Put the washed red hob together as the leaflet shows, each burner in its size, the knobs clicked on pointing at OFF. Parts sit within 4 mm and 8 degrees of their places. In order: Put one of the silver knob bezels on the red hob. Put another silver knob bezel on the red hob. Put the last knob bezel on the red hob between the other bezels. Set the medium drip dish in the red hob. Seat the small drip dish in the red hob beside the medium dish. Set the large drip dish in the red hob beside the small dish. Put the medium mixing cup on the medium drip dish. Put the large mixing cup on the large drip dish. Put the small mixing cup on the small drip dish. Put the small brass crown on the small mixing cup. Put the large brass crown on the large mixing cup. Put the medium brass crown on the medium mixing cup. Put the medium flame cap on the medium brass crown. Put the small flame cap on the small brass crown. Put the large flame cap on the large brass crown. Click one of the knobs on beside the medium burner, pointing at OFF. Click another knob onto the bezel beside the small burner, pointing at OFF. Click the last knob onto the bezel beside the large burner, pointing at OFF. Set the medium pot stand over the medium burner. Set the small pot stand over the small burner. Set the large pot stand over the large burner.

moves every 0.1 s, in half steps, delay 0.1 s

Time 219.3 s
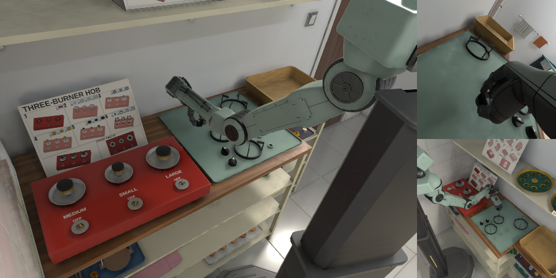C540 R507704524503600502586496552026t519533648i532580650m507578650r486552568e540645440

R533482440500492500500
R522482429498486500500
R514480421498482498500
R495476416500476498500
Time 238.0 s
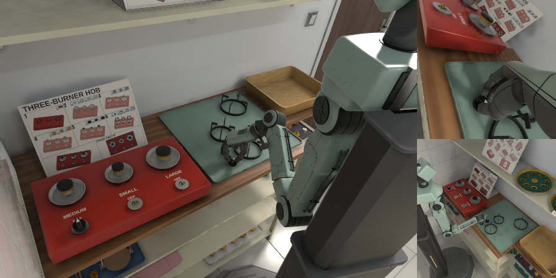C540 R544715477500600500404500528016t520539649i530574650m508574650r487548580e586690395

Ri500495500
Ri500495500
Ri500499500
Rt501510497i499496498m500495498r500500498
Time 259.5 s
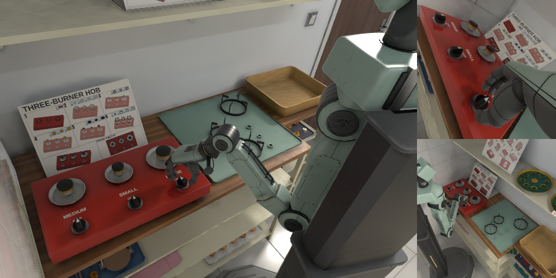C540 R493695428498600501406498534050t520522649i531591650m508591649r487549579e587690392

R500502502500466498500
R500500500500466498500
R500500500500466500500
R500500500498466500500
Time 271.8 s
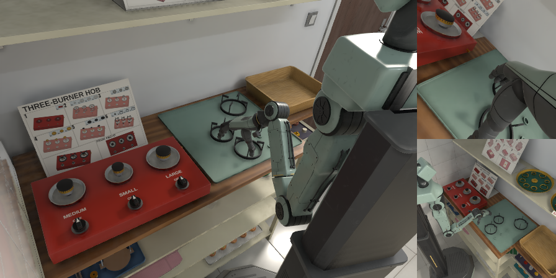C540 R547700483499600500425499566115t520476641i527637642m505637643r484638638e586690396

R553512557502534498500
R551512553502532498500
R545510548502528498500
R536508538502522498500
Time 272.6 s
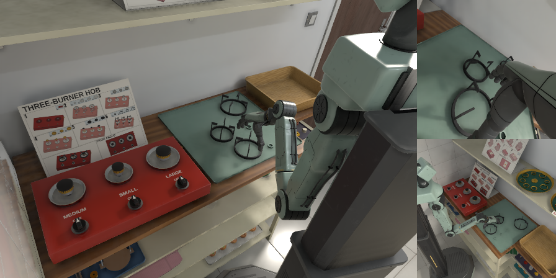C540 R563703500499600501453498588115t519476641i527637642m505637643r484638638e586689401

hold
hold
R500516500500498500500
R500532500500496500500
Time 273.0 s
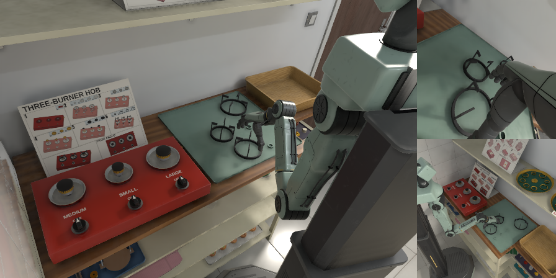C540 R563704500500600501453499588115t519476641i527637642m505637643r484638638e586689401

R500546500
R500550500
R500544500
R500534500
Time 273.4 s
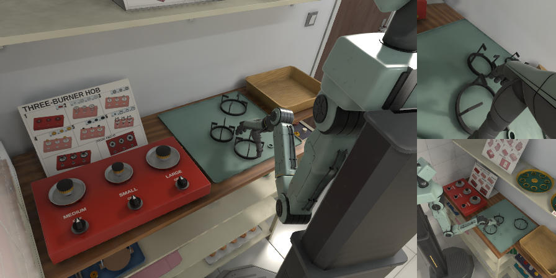C540 R563714500500600500451499587115t519476641i527637642m505637643r484638638e586690397

R500524500
R500516498
R500508498
hold
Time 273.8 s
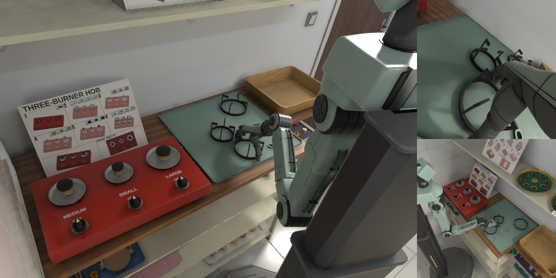C540 R563719500500600501451499587115t519476641i527637642m505637643r484638638e586690395

hold
Rt500502501i500498501m500498501r500498501
Rt500505503i500494503m500494503r500494504
Rt500509505i500491505m500491505r500491505
Rt500510506i500489506m500490505r500489506
Rt500509505i500490505m500489504r500489504
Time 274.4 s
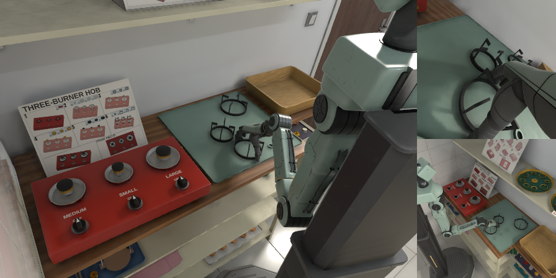C540 R563719500500600501451499587115t519480644i527631645m505632646r484633642e586690394

Rt500503501i500501500m500499500r500493502
Rt500507501i500498500r500498500
Rt500515503i500495501m500499500
R498498500t500519504i500490503m500495501
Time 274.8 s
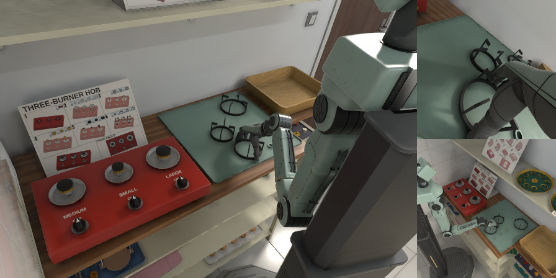C540 R563719500499600501451499587115t519483646i527628648m505629648r484623645e586690394

R494480498500498500500t500517503i499489503m500493501
R484462493500496500500t500517504i499487504m500491502r500498501
R463450480500490500500
R442446469500484500500r500495501
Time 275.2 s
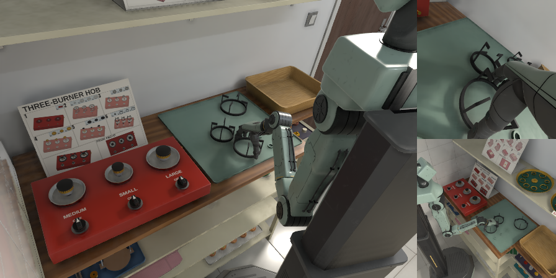C540 R561715499499600501450499587115t520486646i527628647m505629648r484624645e586690395

R428448460500480500500t500519504i499489503m501493501r500497500
R417454454500478500500
R411458453500478500500
R407462451498476502500
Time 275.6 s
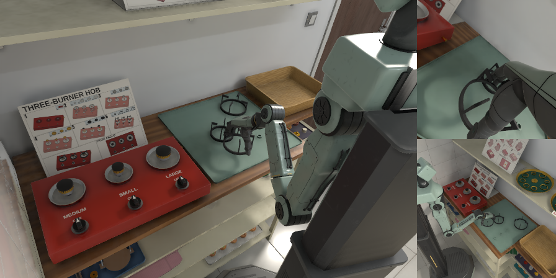C540 R546704491500600502438499579115t520484646i527627648m505627649r484622645e585690397

R407464451498474502500
R407466451498476502500
R407466451498476502500
R407466451500474502500t498519504r500499500
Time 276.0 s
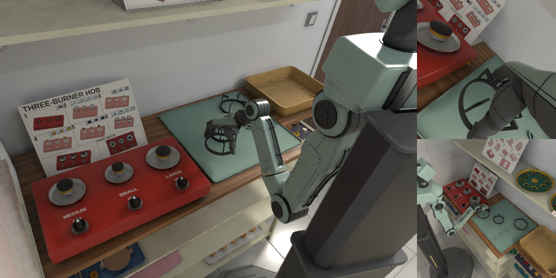C540 R525696480500600501425499566115t520485646i527627648m505628649r484622645e582689400

R407466451500474502500
R407466451498476502500
R407468449498476500500
R405472449500474500500
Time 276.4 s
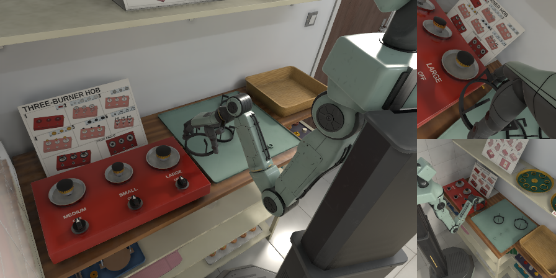C540 R505689469499600501414499551115t519484646i527627648m505628649r484622645e575688407

R403482449500474502500
R403492449498476502500
R403498449498474502500
R403498449500474502500
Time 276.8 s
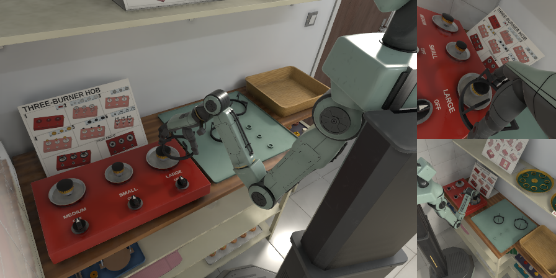C540 R484685457500600501406500533115t519484646i527627648m505628649r484622645e563685411

R403498449500474502500
R403498447498474502500
R403498447498474504500
R403498449500474504500t501519504i499490503r501499501
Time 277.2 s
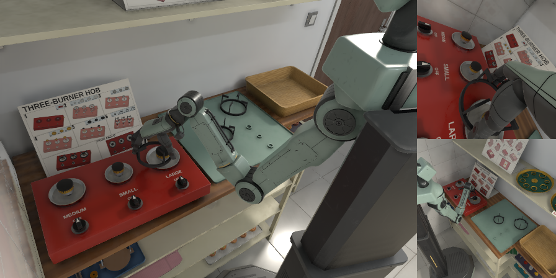C540 R462685446500600500401500514115t519484646i527627648m505628649r484622645e551681413

R403498449500476502500
R403498449500476502500
R403498449500474502500r500497501
R403496449498474504500
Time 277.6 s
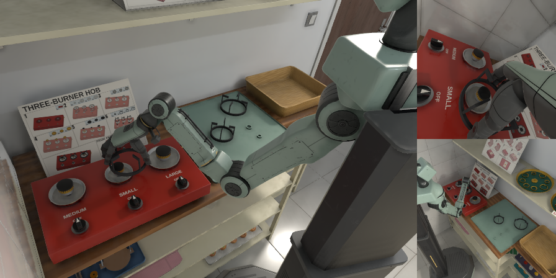C540 R441685434500600500400500494115t520485646i527627648m505628649r484622646e537675413

R403496449498474504500
R403498449500476502500
R407498451500476502500
R409498453500476504500t498519504r501499500
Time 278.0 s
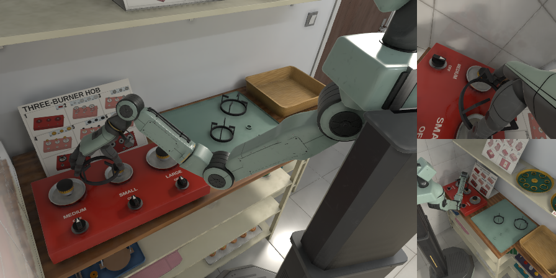C540 R419685422500600500403500475115t520485646i527627648m505628649r484622646e522664412

R417500456500478504500
R426502462500482504500
R446514473500486504500
R471530486
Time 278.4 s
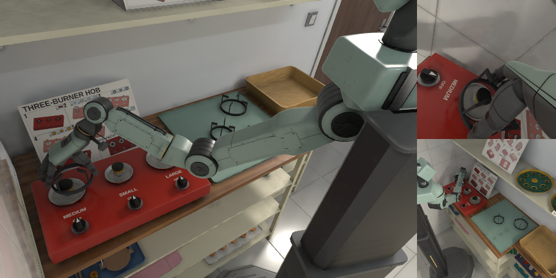C540 R401686412500600500409500458115t519485646i527627648m505628649r484622646e508650411

R488530497498498502500
hold
R500500502
hold
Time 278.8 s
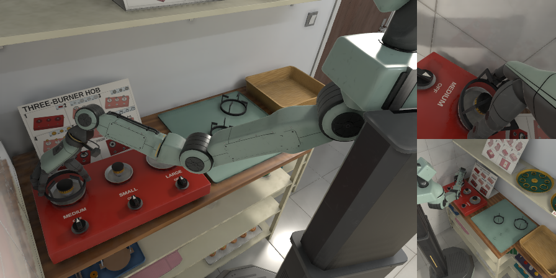C540 R397691410500600499411499455115t519485646i527627648m505628649r484622646e505647411

hold
R502510500502500502500
R502532502t500519504r500497501
R502540500
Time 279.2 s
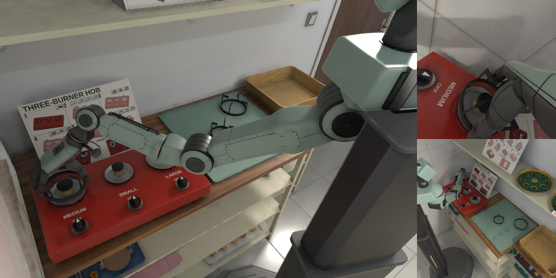C540 R397693410499600500411499455115t519485646i527627648m505628649r484622646e506648410

R502532500
R502522500
R500514500r500499500
R500506500
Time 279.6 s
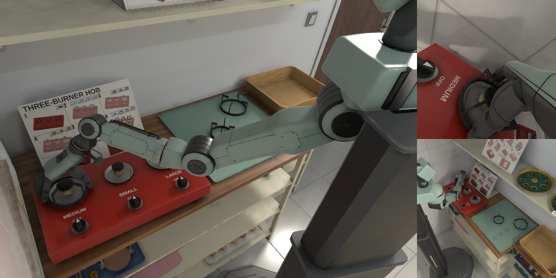C540 R397701410499600500411499455115t519485646i527627648m505628649r484622646e507649410

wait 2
Rt500513503i499493502m500496500
Rt500504501i500498501m500499500r500499500
Rt500499500i500501500m500501500r500501500
hold
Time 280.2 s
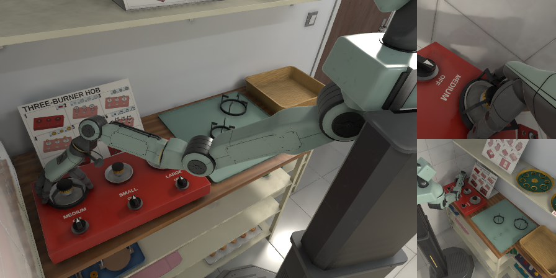C540 R397701410498600500411499455115t519484646i527628648m505629649r484622646e507649410

Ri500500499m500501499r500502500
Rt500499500i500501499m500501499
Rt500498499i500507496m500503498r500504499
R500498502t500494497i500513492m500506496r500507496
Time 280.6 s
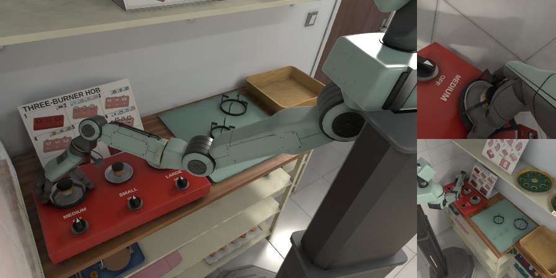C540 R397701410498600500411498455115t519481645i527627648m505630648r484624646e507649410

R500484502t500491494i500516488m500509494r500511494
R500472500t500493496i500511492r500509495
R500478498t500498498i500501499m500503498
Rt501502500i500496503m500499500
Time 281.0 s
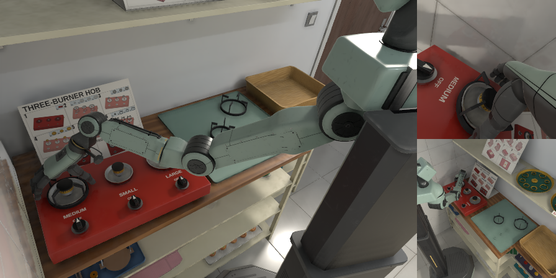C540 R397698410498600500411499455115t519473641i527643638m505639642r483635640e506649410

Ri500494504m500498502
Rt500502500i500496502m500498501
R502496502t500502501r500498501
R502480500t500504502i500496503m500496503r500495503
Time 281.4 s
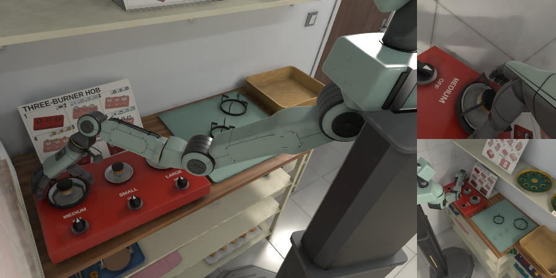C540 R397697410499600500411499455115t520476641i527636642m505637643r483636640e506649410

R502460500t500503502i500496503m500495503
R506438506500502500500t500504502i500495503m500495503r500496503
R517430515500506500500t500503502i500495503m500495503
R542446534500512500500t500503502m500497502
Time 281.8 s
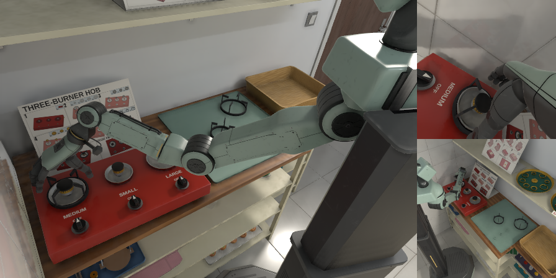C540 R398687411498600500410498456115t520480643i527632646m505632646r484631643e506648410

R565468551500518498500t500502501i500498501m500499500r500499500
R577486560500522498500t500516504i500490503m500495501
R582496564500522498500t500502501i500499500m500499500
R584506564500524498500m500500501
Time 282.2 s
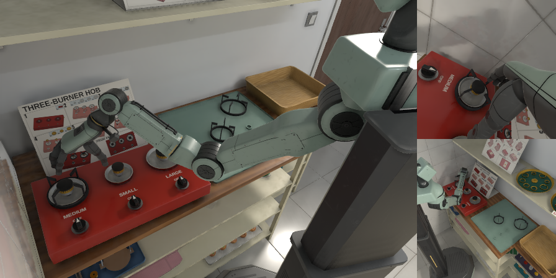C540 R412680422497600501405498470115t520489647i527625649m505627648r484630644e514657413

R585508561500524498500m500502500
R585510561500524498500t500497499i500502499
R586510563500524496500
R587512561500524496500
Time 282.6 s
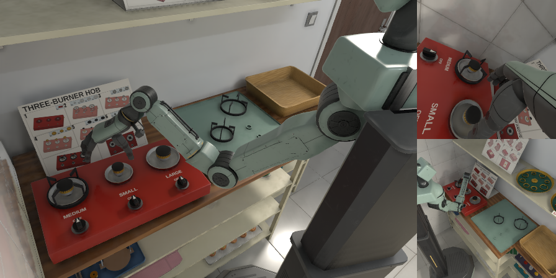C540 R431681436497600501401497488115t519484646i527628647m505629648r484630644e528668416

R587512561500524498500
R585512561500524498500
R585512561500524498500
R587512561500524498500
